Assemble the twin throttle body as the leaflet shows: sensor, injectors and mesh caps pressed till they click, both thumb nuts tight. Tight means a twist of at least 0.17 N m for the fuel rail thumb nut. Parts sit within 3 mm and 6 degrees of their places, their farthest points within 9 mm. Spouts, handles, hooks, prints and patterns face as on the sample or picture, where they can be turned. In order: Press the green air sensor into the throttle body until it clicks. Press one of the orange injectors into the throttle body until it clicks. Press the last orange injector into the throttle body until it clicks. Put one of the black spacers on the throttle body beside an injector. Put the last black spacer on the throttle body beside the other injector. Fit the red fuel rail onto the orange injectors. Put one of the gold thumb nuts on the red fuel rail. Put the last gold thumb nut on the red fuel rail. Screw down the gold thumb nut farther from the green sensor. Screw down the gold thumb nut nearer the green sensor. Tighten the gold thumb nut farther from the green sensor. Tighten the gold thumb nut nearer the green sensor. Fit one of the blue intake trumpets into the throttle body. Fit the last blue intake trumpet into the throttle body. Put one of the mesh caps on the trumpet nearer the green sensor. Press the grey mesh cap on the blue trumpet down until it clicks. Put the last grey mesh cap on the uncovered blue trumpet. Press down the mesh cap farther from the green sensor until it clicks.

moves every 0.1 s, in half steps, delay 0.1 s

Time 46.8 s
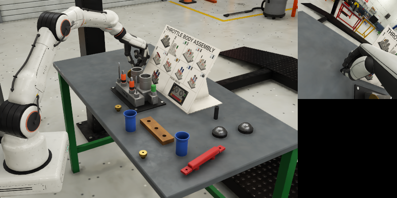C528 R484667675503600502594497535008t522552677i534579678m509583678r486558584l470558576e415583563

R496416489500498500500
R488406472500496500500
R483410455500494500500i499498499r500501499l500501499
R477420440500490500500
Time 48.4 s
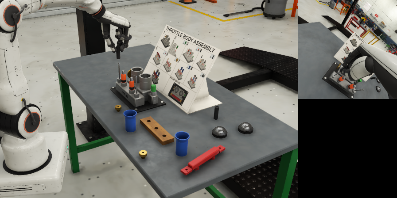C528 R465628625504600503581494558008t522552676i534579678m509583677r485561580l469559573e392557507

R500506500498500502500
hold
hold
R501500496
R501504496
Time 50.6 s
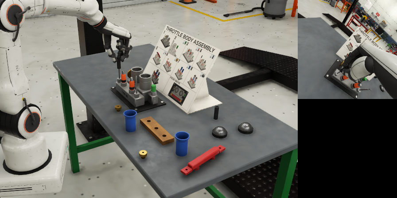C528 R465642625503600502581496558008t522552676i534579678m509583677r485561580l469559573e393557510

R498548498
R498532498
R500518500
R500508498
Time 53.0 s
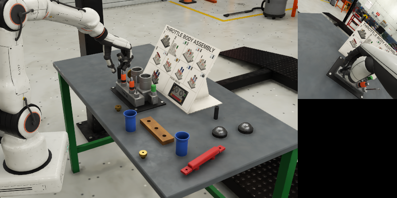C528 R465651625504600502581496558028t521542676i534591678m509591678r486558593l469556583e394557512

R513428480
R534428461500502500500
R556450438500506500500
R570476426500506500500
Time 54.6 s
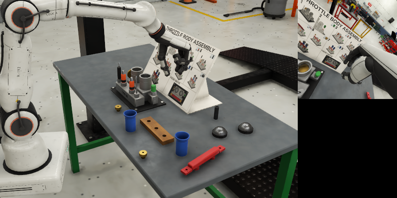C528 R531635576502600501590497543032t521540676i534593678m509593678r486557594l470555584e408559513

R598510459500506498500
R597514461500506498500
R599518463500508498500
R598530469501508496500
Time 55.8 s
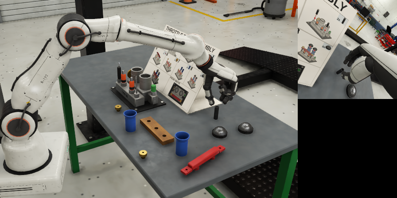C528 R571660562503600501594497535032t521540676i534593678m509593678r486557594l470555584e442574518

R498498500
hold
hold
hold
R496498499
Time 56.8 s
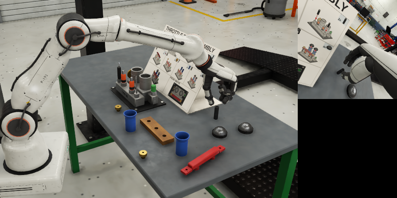C528 R570660563503600501594496535032t521540676i534593678m509593678r486557594l470555584e441574518

R496532499
R498536500
R498530498
R498516498
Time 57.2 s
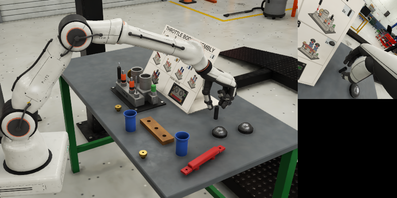C528 R570668563502600501594497535032t521540676i534593678m509593678r486557594l470555584e443575519

hold
hold
R498498498t500503500i500498500m500498500
Rt500505500i500496500m500496500
Rt500505500i500496500m500496500
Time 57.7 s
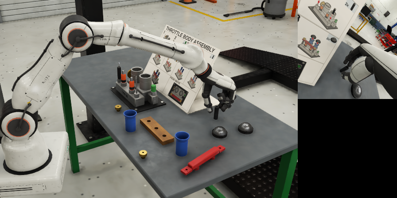C528 R570669563502600501594497535031t521540676i534593678m509593678r486557594l470555584e443575519

Rt500504500i500495500m500496500
Rt500504500i500495500m500496500
Ri500495500m500496500
Rt500504500i500495500m500496500
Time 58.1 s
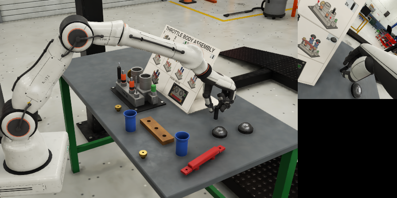C528 R570669563502600501594497535020t521546676i534587678m509588678r486557594l470555584e443575519

Rt500504500i500495500m500496500
Rt500504500i500495500m500496500
Rt500504500i500495500m500495500
Rt500501500i500499500m500499500
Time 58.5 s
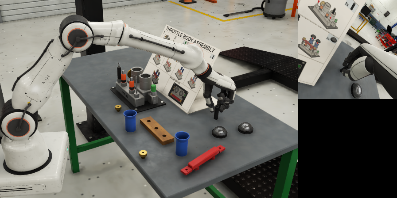C528 R570669563502600501594497535011t521550677i534581678m509583678r486557594l470555584e443575519

Rt500505498i499498499m500499499r500500498l500500499
Rt501508497i499498498m500498498r500500496l501500496
Rr500500496l501501496
Rt500507498i499496499m500496499r500500496l501501496
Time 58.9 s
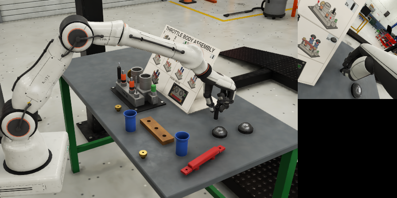C528 R570669563502600501594497535009t522551676i534580678m509582678r486557592l470555583e443575519

Ri499495499r500500496l501501496
Rr500500496
R498494500r500501496l500501497
R498480500i499496499r500501496l500501497
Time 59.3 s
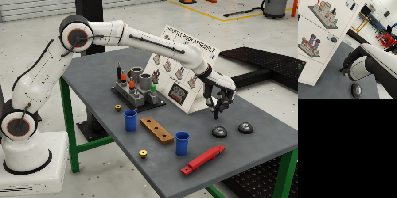C528 R570669563502600501594497535008t521551676i534580678m509582678r486557587l470557578e443575519

R498460500
R492432499r499501496l500501497
R481414503
R458410510
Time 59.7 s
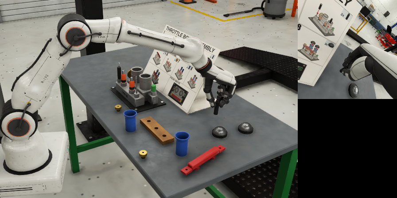C528 R569659563503600501594497535008t521551676i534580678m509582678r486558582l470558574e439572518

R435420516m499496498r500502499l500501499
R418432522
R409446526
R407454526r499502499
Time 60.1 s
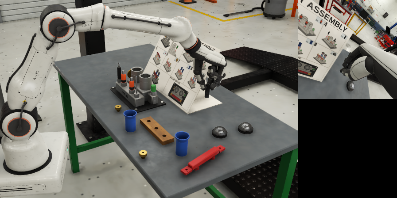C528 R557643566503600501594496535008t521551676i534580678m509582678r486559580l469559573e428566517

R405458526
R400460529
R400462529500500502500
R401464527
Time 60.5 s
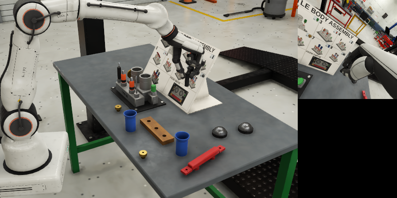C528 R534633573504600501594496535008t521551676i534580678m508582678r485561580l469560572e406558512

R399466527500498502500
R398470529
R398472529
R398474529500500502500
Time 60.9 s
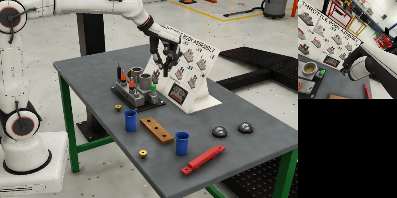C528 R512626580505600501593495535008t521551676i534580678m508582678r485561580l469560572e391557505

R398480529
R405496528
R419514524
R453530513
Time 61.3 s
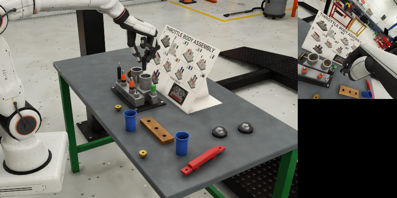C528 R493623585505600501594495535008t521551676i534580678m508582678r485561580l469560572e383557498

R481534505
R496524499
hold
hold
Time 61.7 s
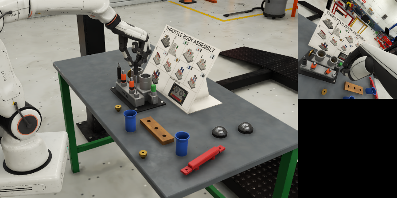C528 R486629587504600501593496535008t521551676i534580678m508582678r485561580l469560572e382557496

hold
R500502500
R502506500502500500500
R502508500504500501500
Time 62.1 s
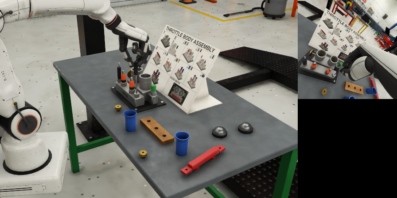C528 R486629587504600501593496535008t521551676i534580678m508582678r485561580l469560572e382557496

R500510498
R500510498
R500508498
R498508498
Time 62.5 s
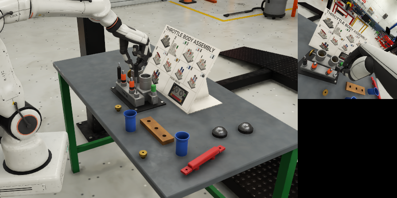C528 R487632587503600503593496535008t521551676i534580678m508582678r485561580l469560572e382557497

R498510498
R500508498
R500504498
hold
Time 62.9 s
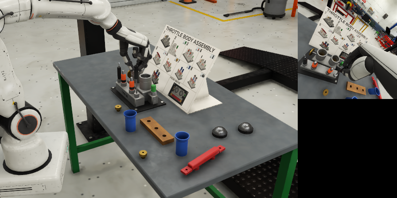C528 R487634587503600502593496535008t521551676i534580678m508582678r485561580l469560572e382557497

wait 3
R500498498
hold
hold
R500516498
R500534498
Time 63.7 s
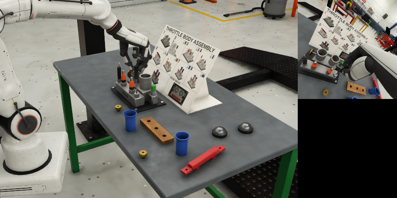C528 R487634587504600503593496535008t521551676i534580678m508582678r485561580l469560572e382557497

R500548498
R500552498500500500500
R500552498
R500546498
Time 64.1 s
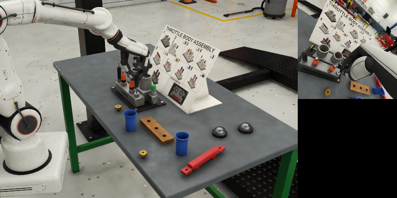C528 R487645587503600502593496535008t521551676i534579678m508581678r485561580l469560572e384557498

R498534498
R500520498
R500506498
hold
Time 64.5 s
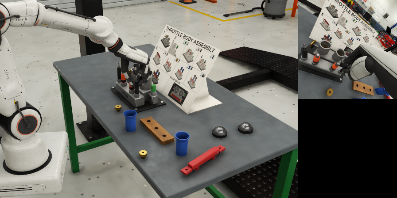C528 R487652587503600502593496535008t521551676i534579678m508581677r485561580l469560572e385557500

hold
Rt499505499i499497499m500498499
Rt500502500i500499500m500499500
R500500498t500499500i500501500m500501500
Ri500502500m500501500
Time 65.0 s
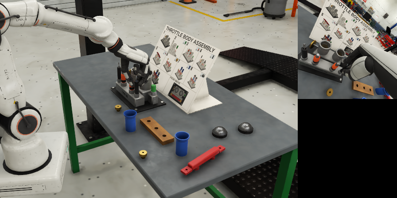C528 R487652587503600502593496535009t521550677i534580678m508582678r485561580l469560572e385557500

Rt500498500i500502500m500502500
Rt500498500i500503500m500503500
Rt500494500i500507500m500506500r500499502l500499502
Ri500508500r500500505l500500504
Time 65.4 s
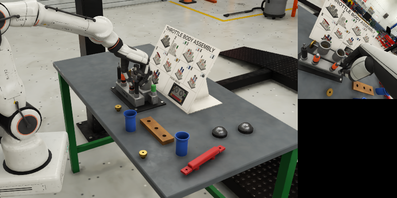C528 R487652587503600502593496535013t521548677i534582678m508584678r485561580l469560572e385557500

Rm500504500r500498505l500498505
Rr500497509l502497508
Rr500498507
Rr500501505l501500504
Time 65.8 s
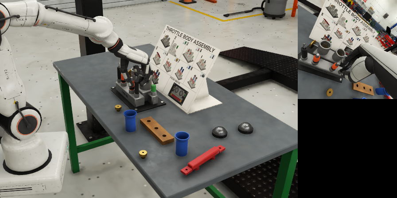C528 R487652587503600502593496535025t521543677i534590678m508589678r485558586l469557578e385557500

Rr500500503l500500503
hold
Rr500499502
R498496498t500497500i500503500m501503500
R498482498t500494500i500506500m501507500
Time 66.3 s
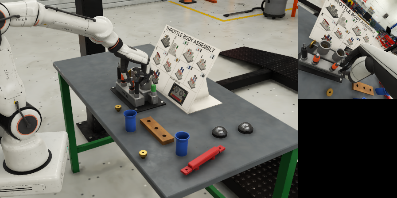C528 R487652587503600502593496535025t521543677i534590678m508589678r486558593l469556584e385557500

R501462496
R508438487500504500500
R518428473500510500500
R537446447500518500500
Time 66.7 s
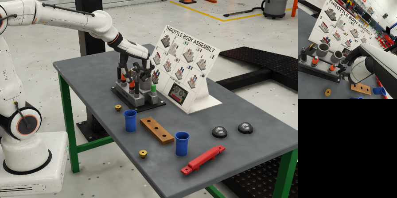C528 R488644586503600502594496534037t521537677i534596678m509596678r486558593l469556584e384557498

R552476423500528502500
R561498410498532502500
R563506409498532500500
R561512410498532500500
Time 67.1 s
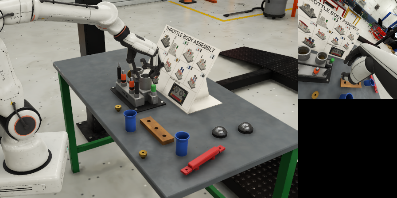C528 R498637572503600502599497516037t521537677i534596678m509596678r486558593l469556584e382557499

R560512412498532500500
R563514411496534497500
R561516410496534497500
R561518410496532499500
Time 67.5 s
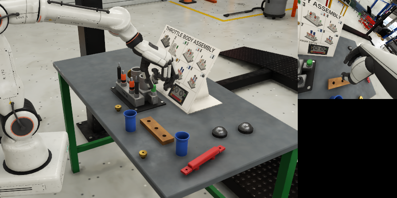C528 R512639552503600502600497492037t521537677i534596678m509596678r486558593l469556584e386557502

R561518410496532499500
R560518412498532498500
R563518411498534498500
R561522410496532499500
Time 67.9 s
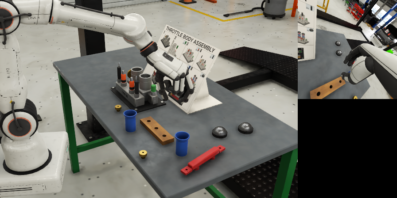C528 R525643533502600501595498468037t521537677i534596678m509596678r486558593l469556584e395557506

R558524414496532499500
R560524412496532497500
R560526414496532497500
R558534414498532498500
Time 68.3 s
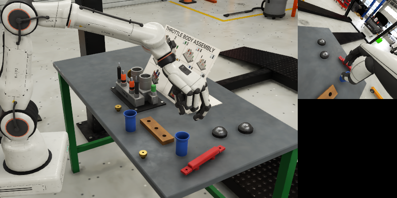C528 R540649512502600499583498444037t521537677i534596678m509596678r486558593l469556584e412559508

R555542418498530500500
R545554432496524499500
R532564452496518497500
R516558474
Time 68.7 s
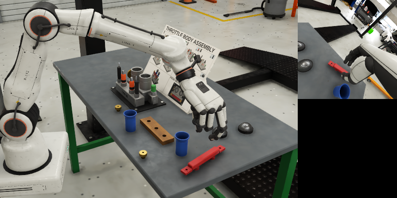C528 R550657497501600499571499429038t521537677i534596678m509596678r486558593l469556584e424563508

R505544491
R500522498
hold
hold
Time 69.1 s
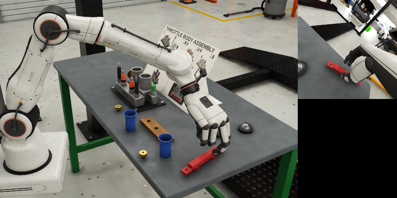C528 R553667494501600498568497427038t521537677i534596678m509596678r486558593l469556584e429565508

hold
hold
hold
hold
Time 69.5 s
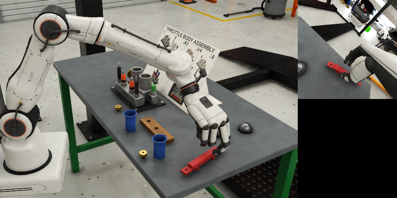C528 R553667494502600497568497427038t521537677i534596678m509596678r486558593l469556584e429565508

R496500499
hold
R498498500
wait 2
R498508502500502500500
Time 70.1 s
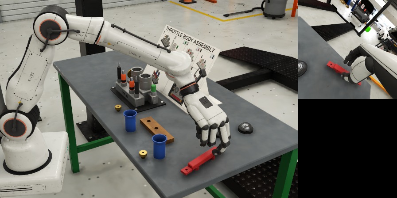C528 R553667494502600497568497427038t521537677i534596678m509596678r486558593l469556584e429565508

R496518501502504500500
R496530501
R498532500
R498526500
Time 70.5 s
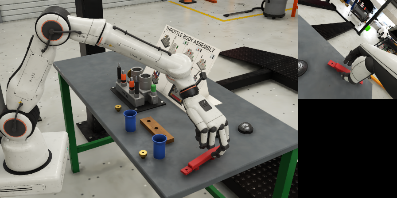C528 R552672494501600498566498425038t521537677i534596678m509596678r486558593l469556584e431567508

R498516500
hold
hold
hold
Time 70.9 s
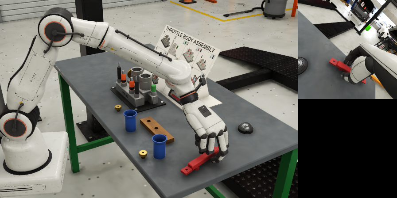C528 R552675494501600498567498425038t521537677i534596678m509596678r486558593l469556584e432567508

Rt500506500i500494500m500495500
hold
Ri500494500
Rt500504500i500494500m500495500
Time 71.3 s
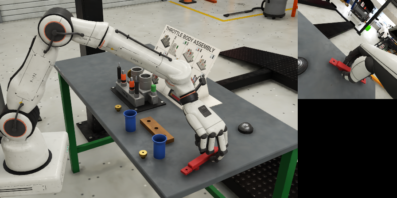C528 R552675495501600498567498425028t521542677i534591678m509592678r486558593l469556584e432567508

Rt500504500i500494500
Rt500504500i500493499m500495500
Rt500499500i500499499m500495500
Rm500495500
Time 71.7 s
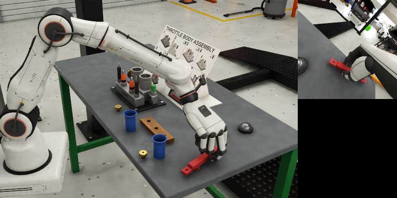C528 R552675494502600498567498425021t521544677i534586679m509587678r486558593l469556584e432567508

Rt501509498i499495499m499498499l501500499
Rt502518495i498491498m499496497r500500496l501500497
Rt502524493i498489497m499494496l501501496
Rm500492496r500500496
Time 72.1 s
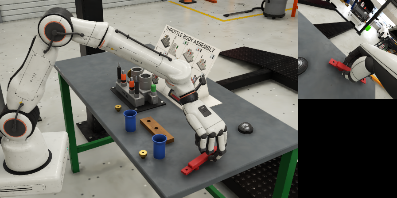C528 R552675495502600498567498425019t521545677i534585678m509586678r486558591l470556582e432567508

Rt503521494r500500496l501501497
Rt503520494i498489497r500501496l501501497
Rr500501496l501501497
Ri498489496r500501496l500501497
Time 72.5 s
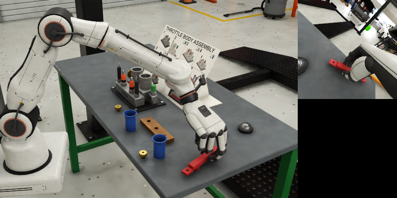C528 R552675495502600498567498425019t520546676i534584678m509586677r486558586l470558578e432567508

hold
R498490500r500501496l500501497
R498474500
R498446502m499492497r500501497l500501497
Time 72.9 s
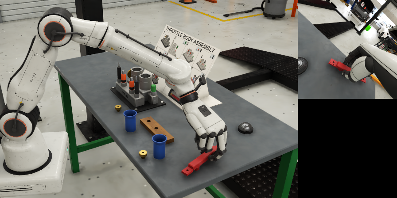C528 R552674495502600498567498425019t520545676i534584678m509586677r486559582l469559574e432567508

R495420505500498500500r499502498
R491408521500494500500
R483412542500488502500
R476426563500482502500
